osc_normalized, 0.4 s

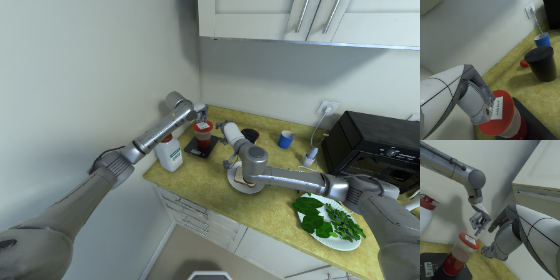R 646 -41 249, 70 31 -64, 59 27 77, 24, tips 14 23 134, 16 78 135, 7 47 80, -11 43 71. L 805 32 209, 21 -16 -97, -76 60 -26, 0, tips 22 -48 87, 19 -52 135, 6 -47 81, -11 -43 72. Base. Head 0 41. Camera 141 -1 655, 75 0 -66, 0 -100 0

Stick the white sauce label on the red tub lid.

[0.000, 0.000, 0.000, 0.000, 0.000, 0.000, 0.54, 0.000, 0.000, 0.000, 0.000, 0.000, 0.000, 0.000, 0.000, 0.000, 0.000, 0.000, 0.000, -0.006, -0.002, 0.090, 0.000, 0.000, 0.000, 1.00, 0.000, 0.000, 0.000, 0.000, 0.000, 0.000, 0.000, 0.000, 0.000, 0.000, 0.000, 0.000, 0.000, 0.000, 0.000, 0.000, 0.000]
